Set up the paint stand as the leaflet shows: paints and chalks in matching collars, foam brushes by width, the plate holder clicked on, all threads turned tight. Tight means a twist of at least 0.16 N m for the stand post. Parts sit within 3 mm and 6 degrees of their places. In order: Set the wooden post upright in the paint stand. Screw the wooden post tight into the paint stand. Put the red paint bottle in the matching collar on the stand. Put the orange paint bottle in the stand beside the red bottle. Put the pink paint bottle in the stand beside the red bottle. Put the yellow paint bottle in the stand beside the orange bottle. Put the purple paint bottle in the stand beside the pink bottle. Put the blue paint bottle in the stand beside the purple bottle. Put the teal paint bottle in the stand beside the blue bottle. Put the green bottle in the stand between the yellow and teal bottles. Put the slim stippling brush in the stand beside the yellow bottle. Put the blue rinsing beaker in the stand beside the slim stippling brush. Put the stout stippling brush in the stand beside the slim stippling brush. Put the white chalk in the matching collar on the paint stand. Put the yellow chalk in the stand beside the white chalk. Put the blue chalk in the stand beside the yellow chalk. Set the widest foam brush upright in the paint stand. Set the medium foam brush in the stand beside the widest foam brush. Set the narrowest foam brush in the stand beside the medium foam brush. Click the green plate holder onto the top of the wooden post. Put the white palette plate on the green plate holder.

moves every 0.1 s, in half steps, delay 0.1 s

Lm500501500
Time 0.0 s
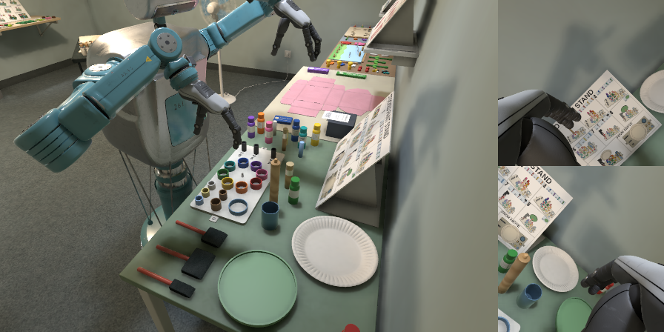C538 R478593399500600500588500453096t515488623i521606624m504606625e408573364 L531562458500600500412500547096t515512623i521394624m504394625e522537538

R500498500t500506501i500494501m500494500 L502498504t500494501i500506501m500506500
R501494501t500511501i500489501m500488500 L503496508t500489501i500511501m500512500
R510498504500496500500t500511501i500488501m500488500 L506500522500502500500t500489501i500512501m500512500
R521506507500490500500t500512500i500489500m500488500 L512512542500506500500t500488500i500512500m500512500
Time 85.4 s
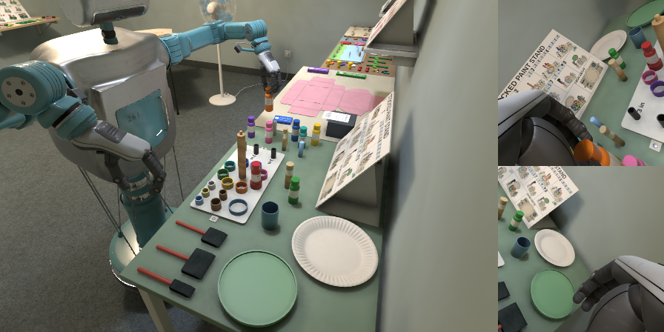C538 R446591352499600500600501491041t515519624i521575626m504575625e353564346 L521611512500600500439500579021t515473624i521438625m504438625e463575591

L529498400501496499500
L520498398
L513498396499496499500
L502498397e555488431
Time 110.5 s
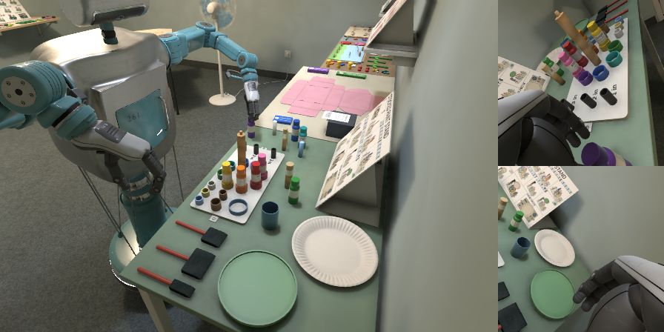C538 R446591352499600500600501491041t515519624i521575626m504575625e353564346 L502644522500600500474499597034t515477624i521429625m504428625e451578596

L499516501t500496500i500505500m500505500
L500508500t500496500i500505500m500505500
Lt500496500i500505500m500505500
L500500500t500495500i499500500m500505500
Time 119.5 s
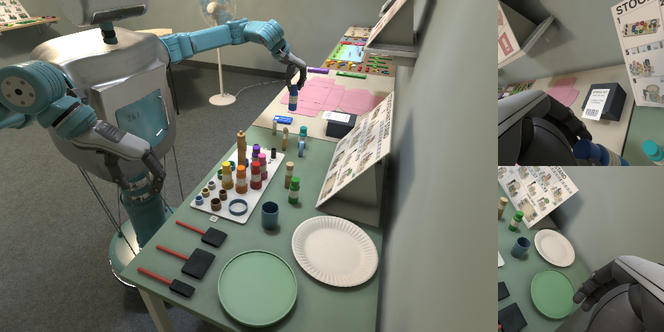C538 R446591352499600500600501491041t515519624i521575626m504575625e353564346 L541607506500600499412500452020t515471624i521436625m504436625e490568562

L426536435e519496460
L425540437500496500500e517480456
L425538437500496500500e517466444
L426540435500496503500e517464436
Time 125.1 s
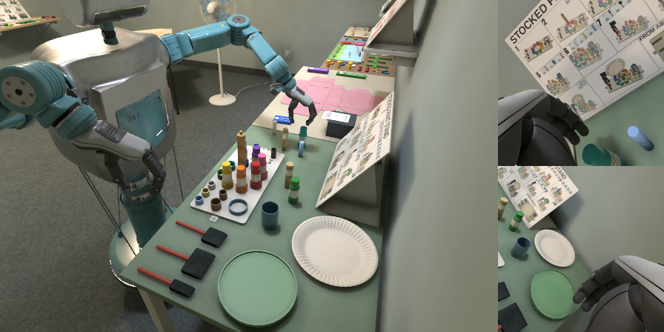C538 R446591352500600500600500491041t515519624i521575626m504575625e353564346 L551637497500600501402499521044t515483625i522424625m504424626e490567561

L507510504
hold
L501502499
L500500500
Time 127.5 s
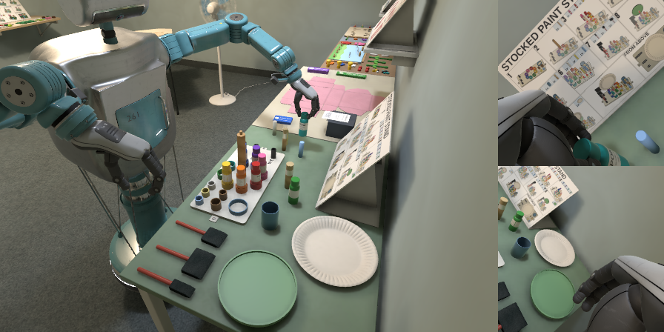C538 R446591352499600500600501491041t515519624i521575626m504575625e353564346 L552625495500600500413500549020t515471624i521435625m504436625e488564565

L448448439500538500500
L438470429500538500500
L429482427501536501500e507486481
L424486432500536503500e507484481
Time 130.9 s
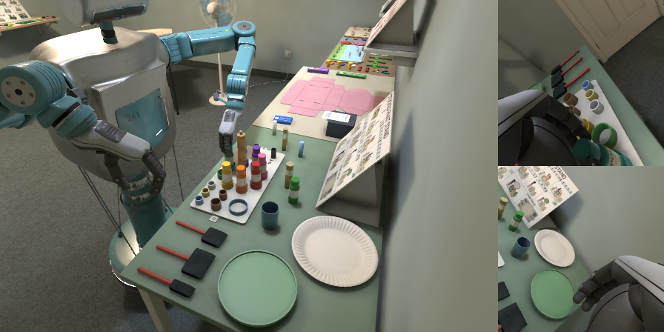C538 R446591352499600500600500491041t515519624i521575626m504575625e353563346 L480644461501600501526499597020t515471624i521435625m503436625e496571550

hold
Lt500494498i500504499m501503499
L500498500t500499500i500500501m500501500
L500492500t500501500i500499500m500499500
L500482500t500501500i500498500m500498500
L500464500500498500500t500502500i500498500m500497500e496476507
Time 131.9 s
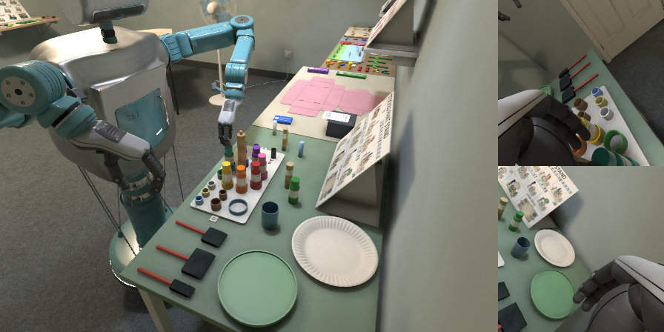C538 R446591352499600500600501491041t515519624i521575626m504575625e353563346 L480632461501600501522499598031t515476624i521429625m504430626e494565552

L511400491500486500500e486448503
L532420475500484500500e495462487
L550448459501484501500e506474465
L565490449501486501500i500499500
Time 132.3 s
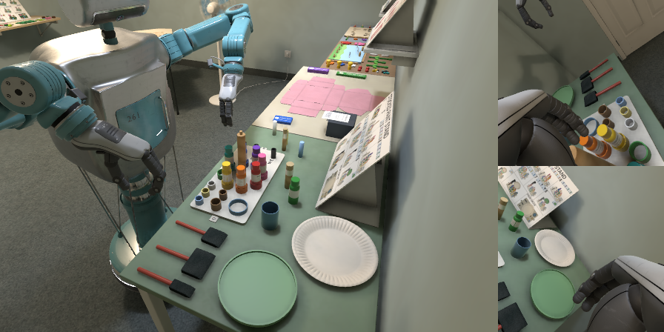C538 R446591352500600500600500491041t515519624i521575626m504575625e353564346 L483611458502600501511499599044t515482624i521424625m504423626e492555553

L572528442500484500500
L577548440500484500500
L577550440497484500500e520524436
L577550443499484499500e516522437
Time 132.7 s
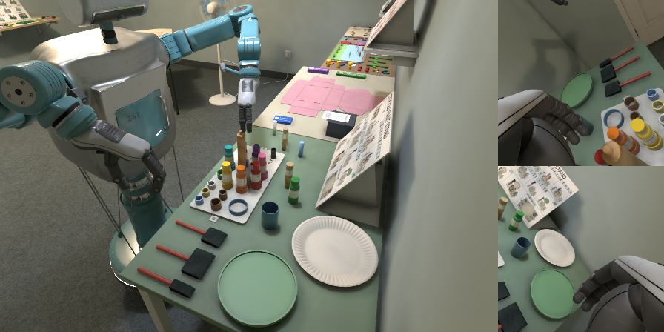C538 R446591352499600500600501491041t515519624i521575626m504575625e353564346 L500615444500600502498498600044t515483624i521424625m504423626e497557537

L577550443499484499500e513524435
L575550442499484499500
L575550442499484499500
L577550440499484499500
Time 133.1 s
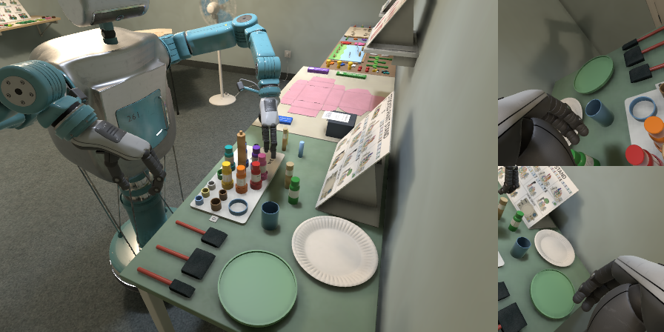C538 R446591352499600500600500491041t515519624i521575626m504575625e353564346 L514624434499600501488499599044t515483624i521423625m504423626e499562526

L575550442499486499500
L564546451500486497500
L551538461500488497500
L533530477
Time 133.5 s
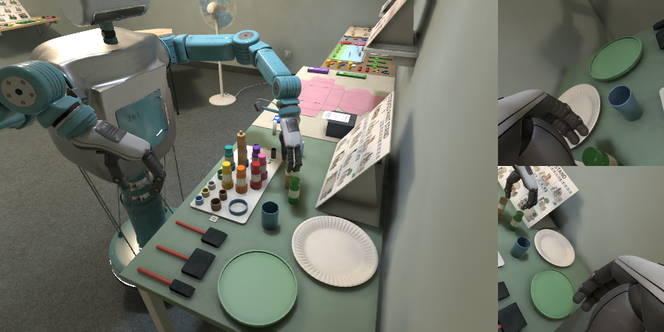C538 R446591352499600500600501491041t515519624i521575626m504575625e353564346 L529633421499600501477499597044t515483624i521423625m504423626e498572510

L517526488497496497500
L507516496
L503506500
L500502500501500499500
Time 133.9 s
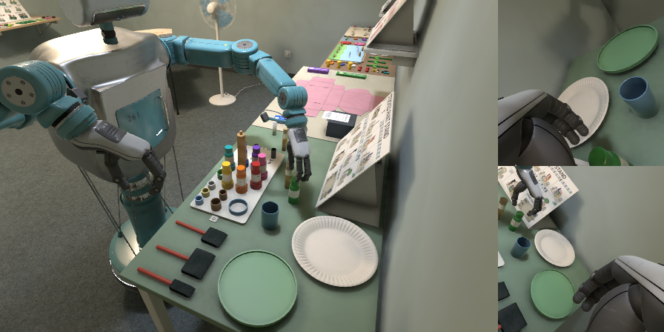C538 R446591352499600500600501491041t515519624i521575626m504575625e353564346 L534638418500600500473500596044t515483624i521423625m504423626e497577504

L500502500
hold
L500502500t500497500i500503500m501503500e499494499
L500512500t500495500i500505500m501506500e500500497
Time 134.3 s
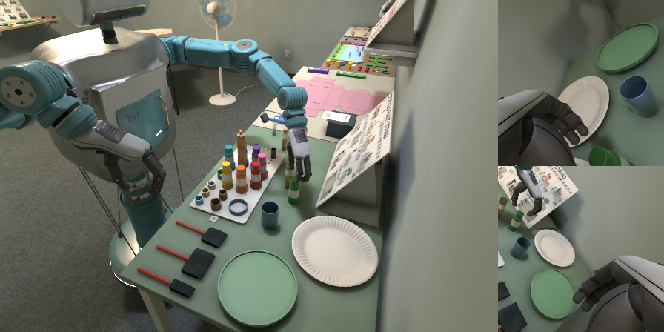C538 R446591352499600500600501491041t515519624i521575626m504575625e353564346 L534638418500600500473500596044t515483624i521423625m504423626e497577504

L500524500t500495500e500510494
L500534500t500495500i500505500m500506500
L500532500t500496500i500505500m500506500
L500524500t500496500i500505500m500506500
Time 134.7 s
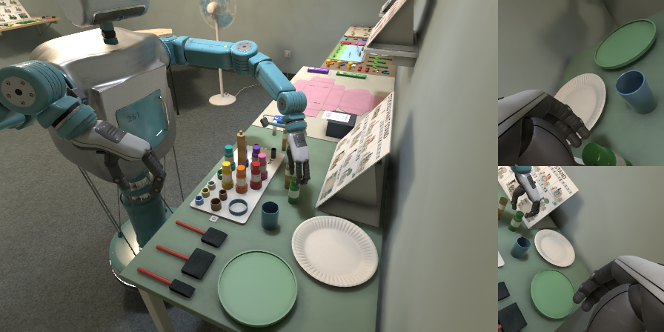C538 R446591352500600500600500491041t515519624i521575626m504575625e353564346 L534644418500600501473499596032t515477625i521430625m504431626e496579503

L500516500t500496500i500505500m500506500
L500508500t500495500i500505500m500506500
Lt500498500i500505500m500503500
Lt500497499i500501499m500501499
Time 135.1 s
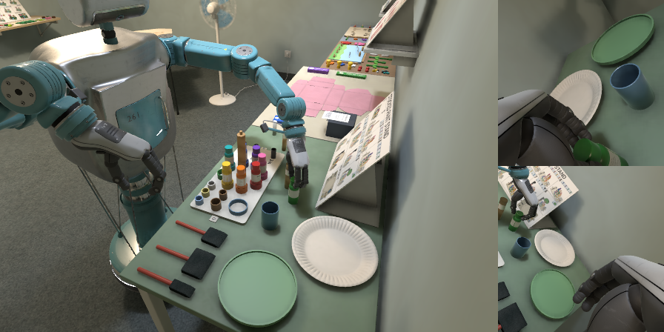C538 R446591352499600500600500491041t515519624i521575626m504575625e353564346 L534647418500600500473500596023t515474625i521435626m504437626e496581502

Lt501491497i499503498m500502498
Lt501486496i499506498m500504498
L500494500i499508498
L500482500500502500500m500505498
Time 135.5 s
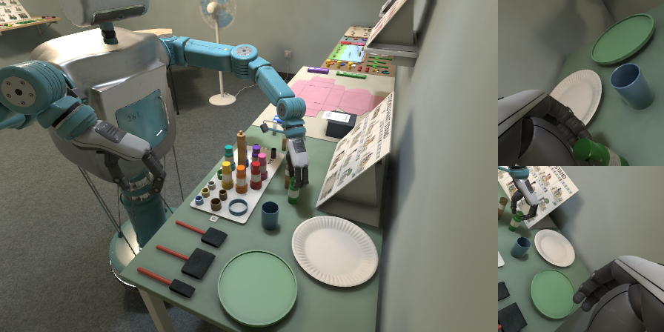C538 R446591352499600500600501491041t515519624i521575626m504575625e353564346 L534647418500600501473500596021t516472624i521435625m504437625e496581502

L500464500499508501500t500491498i500507498
L500448500499514501500t500492499i500505499m500504499
L497426500500522500500t500492498i500506499
L490410499500528500500t500490498
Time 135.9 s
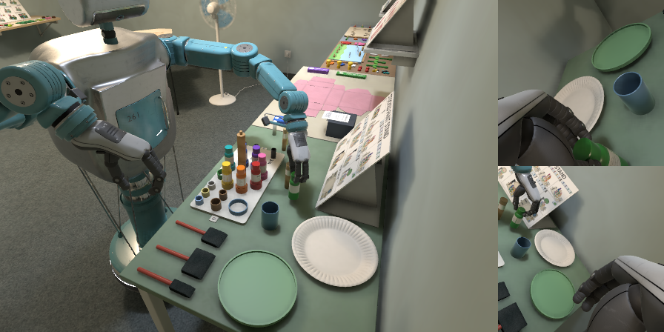C538 R446591352499600500600501491041t515519624i521575626m504575625e353564346 L534638418500600500481500598021t515472624i521435625m504437625e497577503

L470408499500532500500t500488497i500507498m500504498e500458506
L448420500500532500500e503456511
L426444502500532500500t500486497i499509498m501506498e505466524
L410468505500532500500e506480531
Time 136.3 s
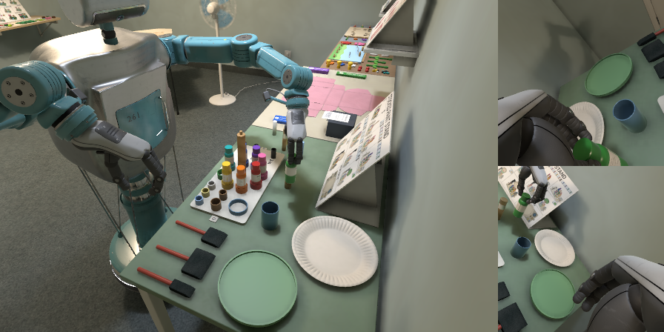C538 R446591352499600500600501491041t515519624i521575626m504575625e353564346 L528622418500600500501500600021t515472624i522436625m504437625e497571505

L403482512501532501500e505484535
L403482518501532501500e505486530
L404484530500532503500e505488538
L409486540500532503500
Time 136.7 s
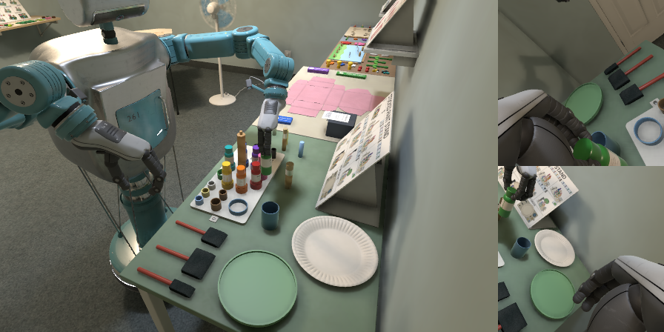C538 R446591352499600500600500491041t515519624i521575626m504575625e353564346 L508616420501600500525500597020t515472625i521436626m504437626e498566512

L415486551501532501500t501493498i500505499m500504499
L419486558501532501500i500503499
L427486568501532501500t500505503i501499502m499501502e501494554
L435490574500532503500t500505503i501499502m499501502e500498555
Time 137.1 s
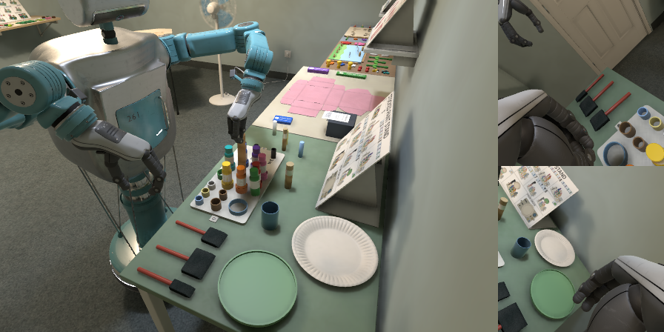C538 R446591352499600500600500491041t515519624i521575626m504575625e353564346 L489612431501600500547500588000t516458621i520446623m505444623e499565522

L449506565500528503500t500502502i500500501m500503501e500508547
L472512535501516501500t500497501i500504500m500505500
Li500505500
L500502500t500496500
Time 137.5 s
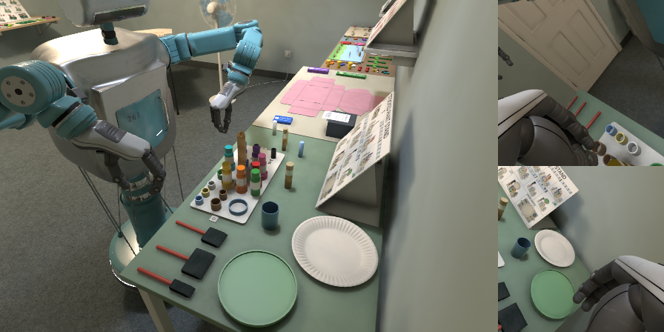C538 R446591352500600500600500491041t515519624i521575626m504575625e353564346 L479612443501600500563500578000t515461624i521446625m504448625e499565531

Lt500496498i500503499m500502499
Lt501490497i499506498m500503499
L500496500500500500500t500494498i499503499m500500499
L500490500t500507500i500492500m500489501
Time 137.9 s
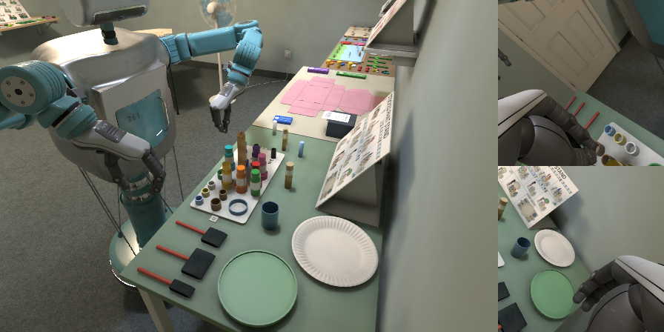C538 R446591352499600500600500491041t515519624i521575626m504575625e353564346 L479613443500600500563500578000t515458624i521448626m504450625e499565531

L504490496500502500500t500520501i500481501m500483501
L517494488500508500500t500524500i500479500m500481500
L529506478500514500500t500518500i500483500m500483500
L542524468500518500500
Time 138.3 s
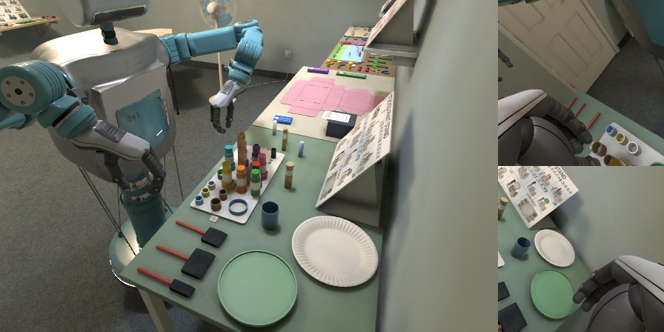C538 R446591352499600500600500491041t515519624i521575626m504575625e353564346 L481611441500600500566500575031t515477624i521429626m504432625e499566527

L549534464500520500500
L553536462500522500500
L553536462500524500500e494522431
L553538462500524500500e488520425
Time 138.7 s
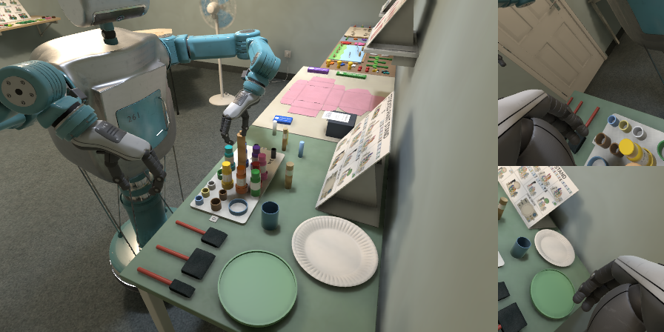C538 R446591352499600500600501491041t515519624i521575626m504575625e353564346 L492618434500600500577500564044t515483624i521424626m504424625e499572514

L552540464500522497500
L546546466500522497500
L533550477500520497500
L517550488500518500500
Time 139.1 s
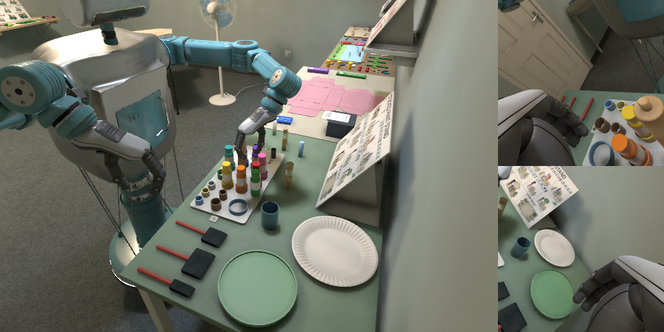C538 R446591352499600500600500491041t515519624i521575626m504575625e353564346 L502627426499600500587501550044t515483624i521424626m504424625e495578497

L506542497500512500500
L501530499500506497500
L500518500
hold
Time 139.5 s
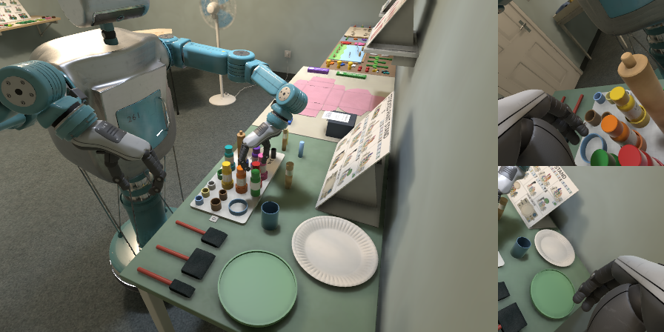C538 R446591352499600500600501491041t515519624i521575626m504575625e353564346 L503635425499600500590501543044t515483624i521424626m504424625e493582493

L500500500500500500500
hold
hold
L501512499t500494500i500506500m500505500
L503526497500502500500
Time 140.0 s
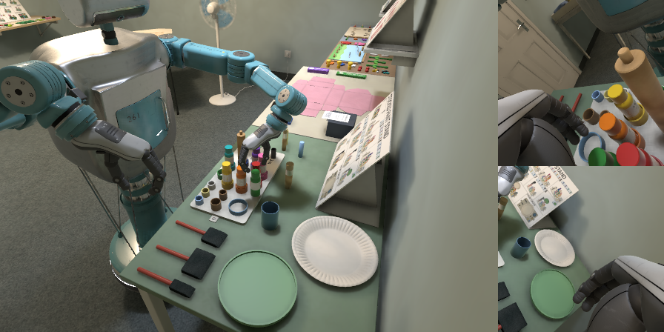C538 R446591352499600500600501491041t515519624i521575626m504575625e353564346 L503635425500600500590500543044t515483624i521424626m504424625e493582493

L501534499t500495500i500507500m500505500
L499532499t500496500i500507500m500505500
L500524500t500496500i500507500m500505500
L500518500i500507500m500505500
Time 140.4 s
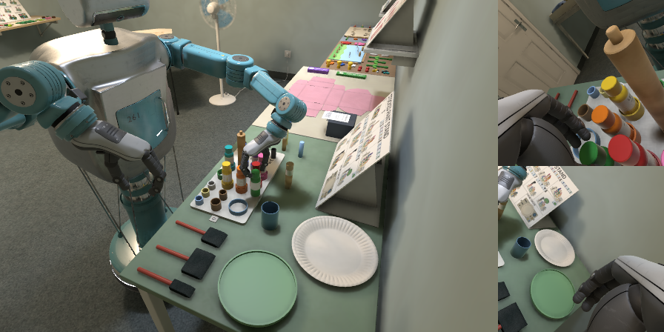C538 R446591352499600500600501491041t515519624i521575626m504575625e353564346 L503642425500600500591500542029t515476624i521433626m504431625e491586491

Lt500496500i500507500m500505500
Lt500501500i500501499m500505500
Lm500505500
Lt500498500i500504499m500501500
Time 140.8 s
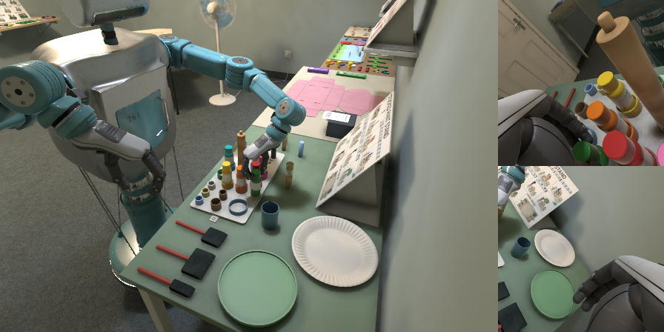C538 R446591352499600500600500491041t515519624i521575626m504575625e353564346 L503644425500600500591500542023t515475625i521437626m504437626e491587491

Lt501491498i500508499m500501499
L500494500t501487497i500509498
L500484500m500502499
L500464500500498500500m501503499e506474506
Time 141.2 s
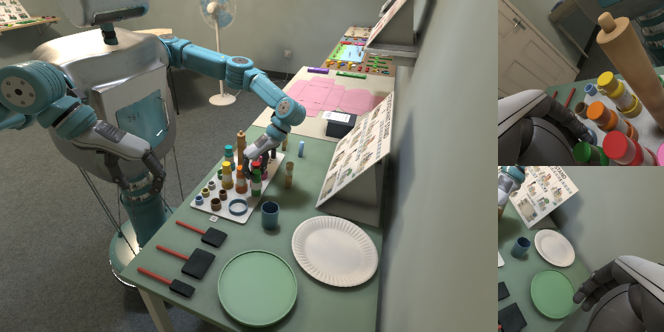C538 R446591352499600500600501491041t515519624i521575626m504575625e353564346 L503643425500600500591500542021t515474624i522440626m504437625e491586491

L500446500t501490498
L501424501500496500500i499508498
L500406500500496500500t501488497i499509497m500504498
L500396500500496500500t501486497i499510497
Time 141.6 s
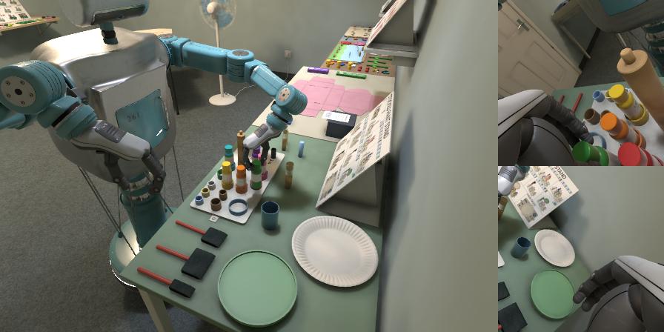C538 R446591352499600500600501491041t515519624i521575626m504575625e353564346 L503630425500600500590500544021t515474624i522440626m505437625e493577494

L497396500500496500500t502486497e500444503
L494396500501496501500e494442500
L492396500501496501500e491442495
L483400498500496500500
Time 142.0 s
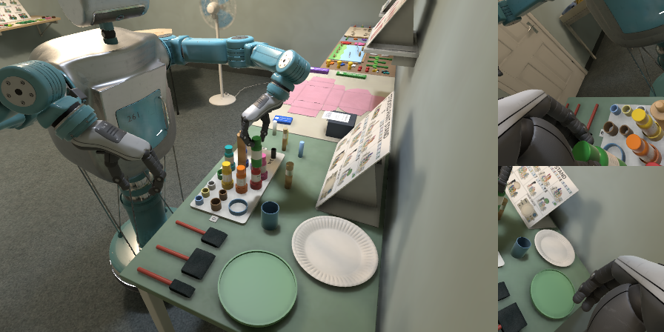C538 R446591352499600500600501491041t515519624i521575626m504575625e353564346 L502607425500600500588500547020t515473624i522440626m504437625e492565494

L472410498500494500500
L446458498
L424508502500496500500
L418544516499496501500e527518562
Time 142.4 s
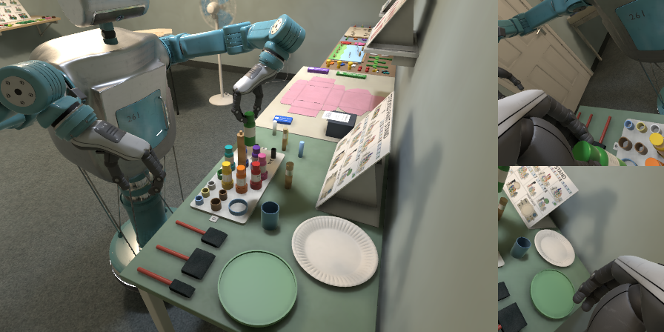C538 R446591352500600500600500491041t515519624i521575626m504575625e353564346 L496593425500600500587500549020t515473624i522440626m504437625e492560496

L426558531499494501500e526522569
L439564549e521522576
L450564563500496503500
L466562576500496503500
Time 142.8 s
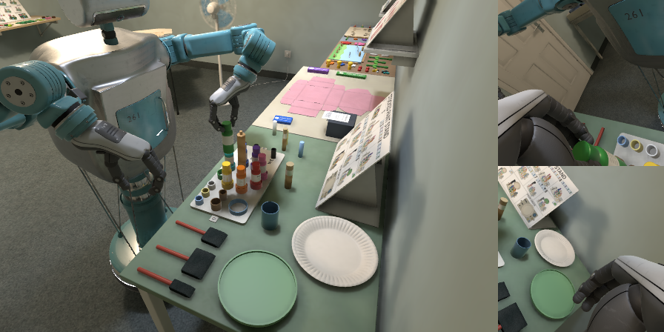C538 R446591352500600500600500491041t515519624i521575626m504575625e353564346 L479605433501600500585499553020t515473624i522440626m504437625e498565515

L480564578500496500500
L490576562500496500500
L494586541500496503500e502540544
L496584521501496501500i499511496m500504499e500534523
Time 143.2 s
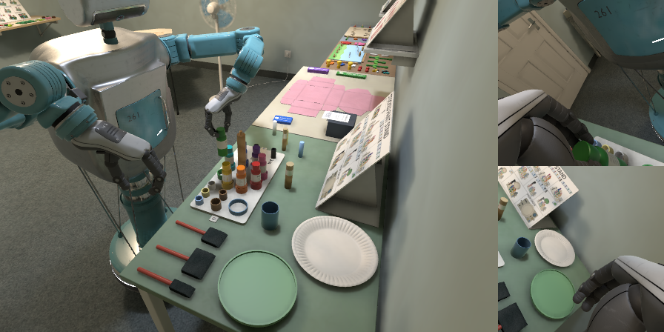C538 R446591352500600500600500491041t515519624i521575626m504575625e353564346 L475621447500600500583500556020t515473624i522440626m504437625e500573529

L499570507500496500500e500530508
L499550501
L501532501
L503514500
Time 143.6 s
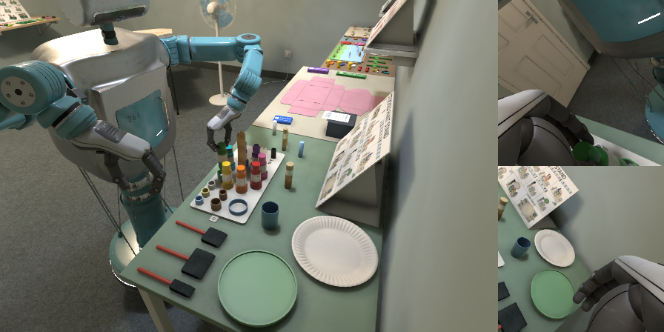C538 R446591352499600500600500491041t515519624i521575626m504575625e353564346 L475634449500600500582500557020t515473624i522440626m504437625e500578530

L500504500
hold
hold
L494506500
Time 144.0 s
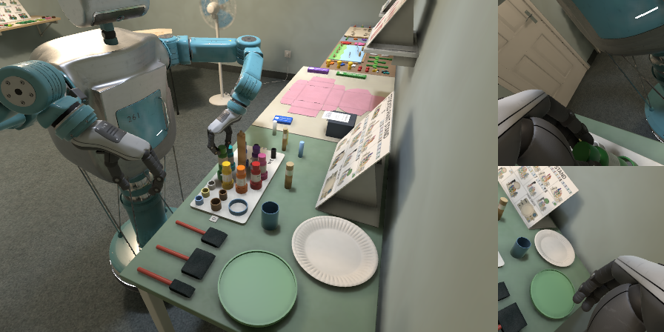C538 R446591352500600500600500491041t515519624i521575626m504575625e353564346 L475636449500600500582500557020t515474624i522440626m504437625e500579530

L492514500499500499500
L493528502
L499536501
L500532500
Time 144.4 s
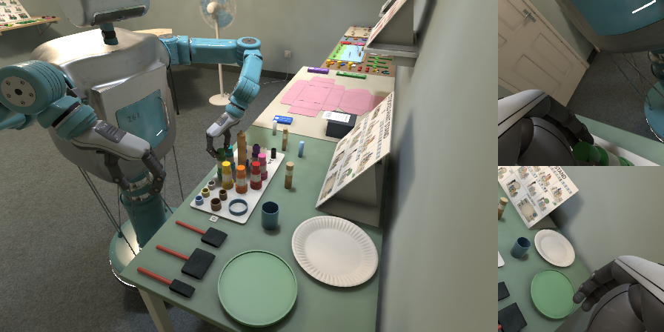C538 R446591352499600500600500491041t515519624i521575626m504575625e353564346 L474640449501600499582500557020t515474624i522440626m504437625e500580530

L500522500
L500510500t503486497
hold
hold
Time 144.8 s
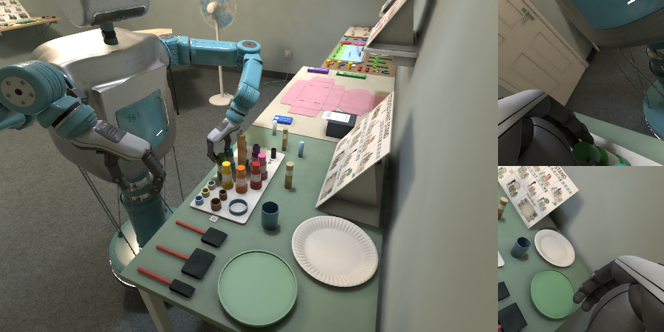C538 R446591352499600500600500491041t515519624i521575626m504575625e353564346 L474644449501600499582500557020t516474625i522440626m504437625e500583530

Lt501493498i499505498m500502499
L500498500t499500500i500501500m500499500
L500492500t500501500i500499500
L500482500t500501500i500499500m500498500
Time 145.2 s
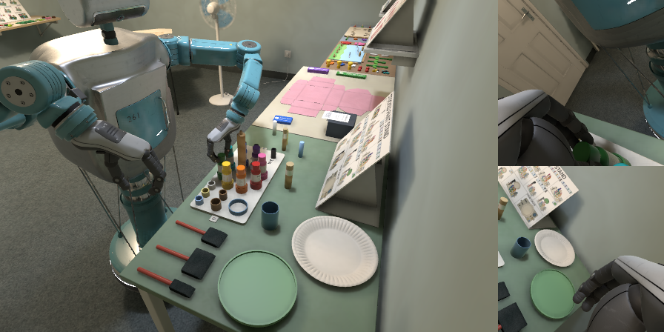C538 R446591352499600500600501491041t515519624i521575626m504575625e353564346 L474643449501600499582500557023t515475625i522439626m504436625e500583530

L501466501500496500500t500502500i500498500m500498500e502474507
L504456510501490499500t500503500i500497500m500497500
L519460535501480499500t500507500i500488500m500492500
L534470560500470500500i500488500m500491500
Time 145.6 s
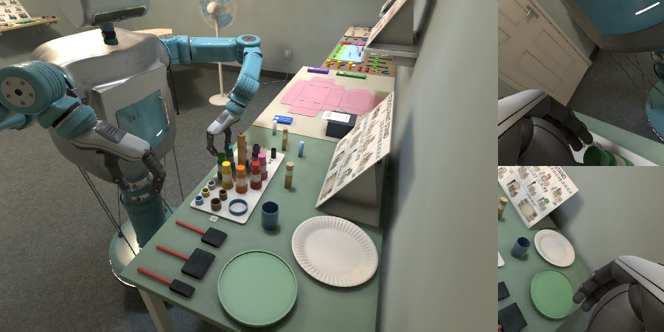C538 R446591352500600500600500491041t515519624i521575626m504575625e353564346 L475635452501600500577499564031t515479625i522434626m504432626e499578535

L543480574499464501500t500502500m500494500
L546488577500464500500
L548492574501464501500i499500500e465490588
L554492571501464501500
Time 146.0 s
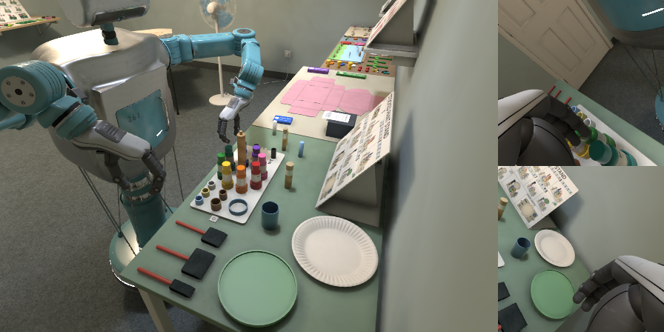C538 R446591352500600500600500491041t515519624i521575626m504575625e353564346 L484632466501600499560500580040t515481625i522425626m504426626e495576552

L561492567500464500500
L565494562500464500500
L569494555501464501500
L573492551503466500500
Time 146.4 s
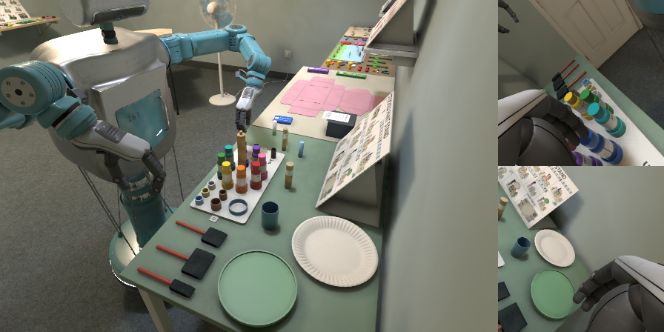C538 R446591352499600500600501491041t515519624i521575626m504575625e353564346 L499631481500600500533500594040t515481625i521426626m504426626e486576570

L577490544501464499500
L581492536500464500500
L584494531500464500500
L585494526501464499500e503492497
